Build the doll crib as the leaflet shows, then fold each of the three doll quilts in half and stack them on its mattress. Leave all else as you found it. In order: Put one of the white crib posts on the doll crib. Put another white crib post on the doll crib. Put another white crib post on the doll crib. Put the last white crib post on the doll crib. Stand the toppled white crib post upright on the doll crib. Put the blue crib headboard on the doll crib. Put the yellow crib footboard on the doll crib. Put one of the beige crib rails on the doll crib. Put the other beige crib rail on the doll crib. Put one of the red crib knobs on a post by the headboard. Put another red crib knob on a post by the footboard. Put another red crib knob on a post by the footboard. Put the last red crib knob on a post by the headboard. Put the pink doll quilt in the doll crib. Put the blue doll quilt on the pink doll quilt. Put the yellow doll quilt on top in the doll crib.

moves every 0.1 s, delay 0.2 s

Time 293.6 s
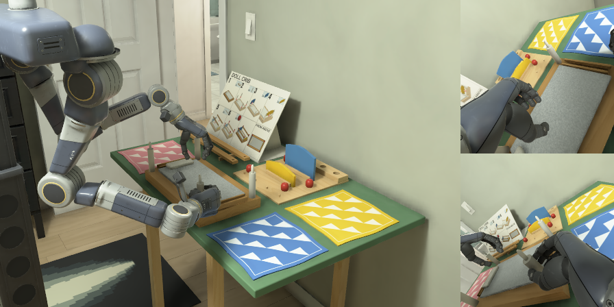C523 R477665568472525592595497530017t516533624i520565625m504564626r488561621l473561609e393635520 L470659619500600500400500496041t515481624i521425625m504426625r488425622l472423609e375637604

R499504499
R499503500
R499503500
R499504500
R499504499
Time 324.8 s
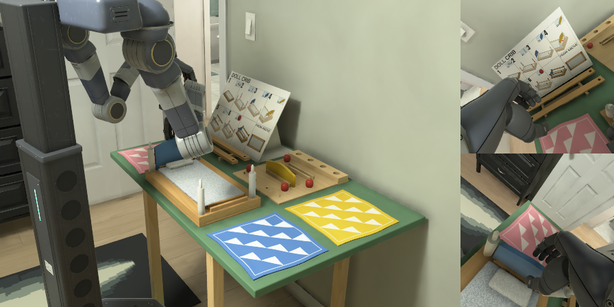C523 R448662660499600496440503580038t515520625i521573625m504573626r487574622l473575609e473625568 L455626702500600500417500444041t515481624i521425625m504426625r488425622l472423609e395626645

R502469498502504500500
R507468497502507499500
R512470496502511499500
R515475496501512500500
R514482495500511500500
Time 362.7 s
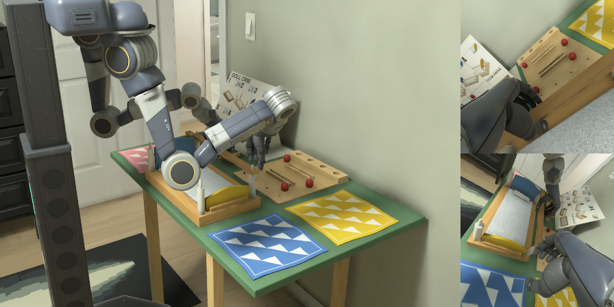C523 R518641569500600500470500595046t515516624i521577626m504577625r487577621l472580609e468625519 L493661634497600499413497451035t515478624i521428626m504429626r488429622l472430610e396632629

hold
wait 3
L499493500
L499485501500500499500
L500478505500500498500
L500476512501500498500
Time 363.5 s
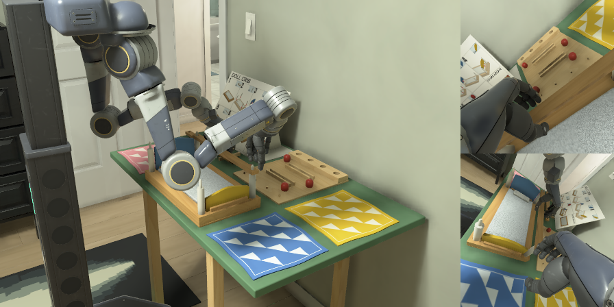C523 R518641569500600500470500595046t515516624i521577626m504577625r487577621l472580609e468625519 L493660634497600499413497451041t515481624i521426626m504426626r488425622l472423609e396632629

L499482525
L498491537
L498497543
L498500544500501500500
L498501544
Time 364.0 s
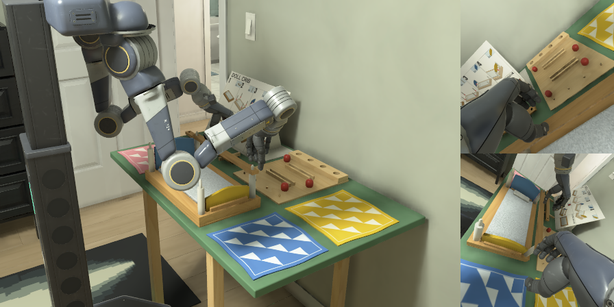C523 R518641569500600500470500595046t515516624i521577626m504577625r487577621l472580609e468625519 L493650644499600500413499451041t515481624i521426626m504426626r488425622l472423609e399631630

L497501544
L494503543
L492505542500501499500
L489508542
L488509541
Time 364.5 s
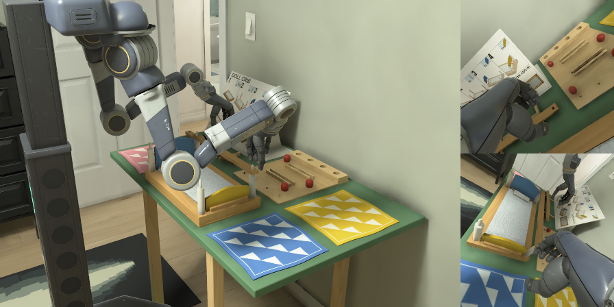C523 R518641569500600500470500595046t515516624i521577626m504577625r487577621l472580609e468625519 L492651669499600499412499452041t515481624i521426626m504426626r488425622l472423609e403631632

L486511540
L485512539
L485512539500501500500
L485512539
L485516537
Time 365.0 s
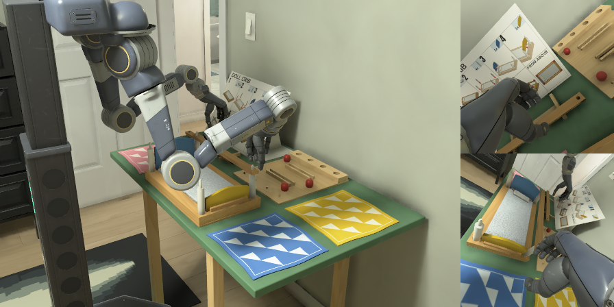C523 R518641569500600500470500595046t515516624i521577626m504577625r487577621l472580609e468625519 L486657692499600499412499453041t515481624i521426626m504426626r488425622l472423609e405630636

L486521534
L489528527
L492534519
L495537510501500500500
L497536503
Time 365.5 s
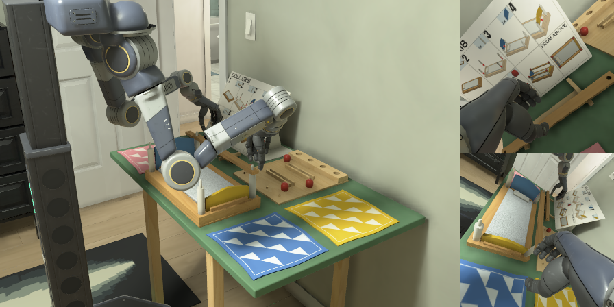C523 R518641569500600500470500595046t515516624i521577626m504577625r487577621l472580609e468625519 L479668711499600499411499454041t515481624i521426626m504426626r488425622l472423609e408629642

L498530499
L499522499
L499514499
L499508500
hold
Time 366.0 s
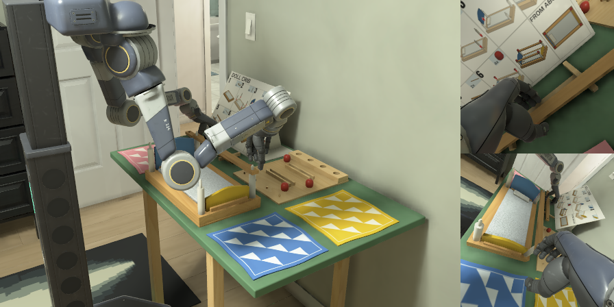C523 R518641569500600500470500595046t515516624i521577626m504577625r487577621l472580609e468625519 L477686714499600499411499454041t515481624i521426626m504426626r488425622l472423609e408628643

hold
hold
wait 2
L500500498
hold
hold
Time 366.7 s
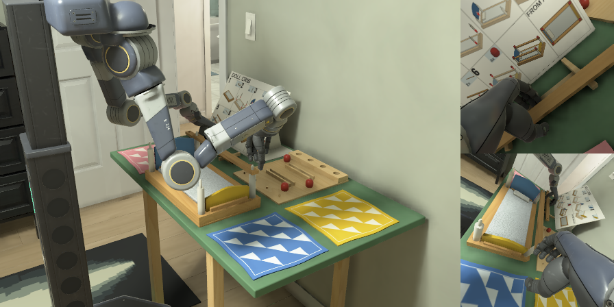C523 R518641569500600500470500595046t515516624i521577626m504577625r487577621l472580609e468625519 L477688714499600499411499454041t515481624i521426626m504426626r488425622l472423609e408628643

hold
L500498501t500494500i500506500m500506500r500506500l501504500
L501497501501500499500
L500497501t500495500i500506500m500506500r500506500l500504500
Lt500496500i500506500m500506500r500506500l500504500
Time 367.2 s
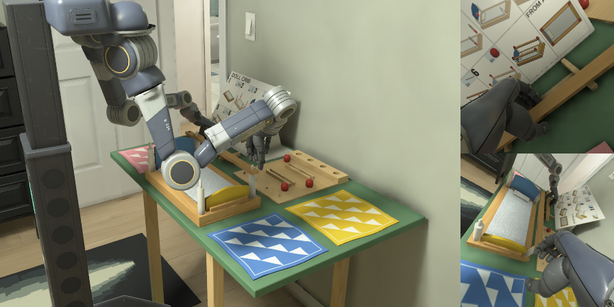C523 R518641569500600500470500595046t515516624i521577626m504577625r487577621l472580609e468625519 L478688714499600500411499454035t515478624i521429626m504429626r488428622l472425609e408628643

Lt500496500i500506500m500506500r500506500l500504500
Lt500496500i500506500m500506500r500506500l500505500
Lt500500499i500501500r500506500l500505500
Lt501492498i500504499m500502499r500505500l500509500
Lt501484496i500507497m500502498
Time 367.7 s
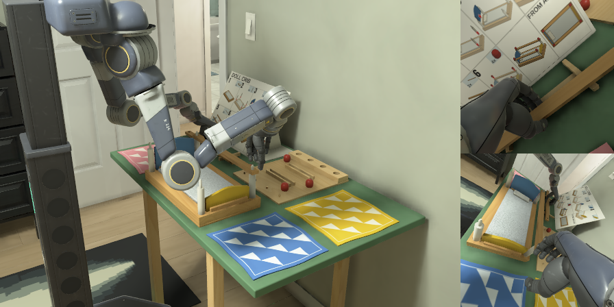C523 R518641569500600500470500595046t515516624i521577626m504577625r487577621l472580609e468625519 L478688714500600500411500454024t515474625i521436626m504437626r488437622l472432609e408628643

Lt502478494i500510497m500503498r500504499
Lt502480494m500504498
Li499511497m500505498r500505498l500501500
Lt501481494
hold
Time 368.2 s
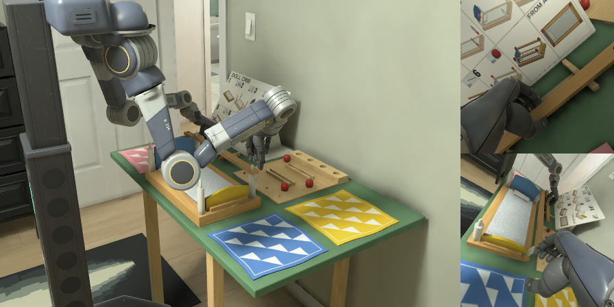C523 R518641569500600500470500595046t515516624i521577626m504577625r487577621l472580609e468625519 L478688714500600500411500454022t516472624i521436626m504437625r487439623l472440609e408628643

Lt500481494i500512496
hold
hold
L499498499t499481494
L499496499
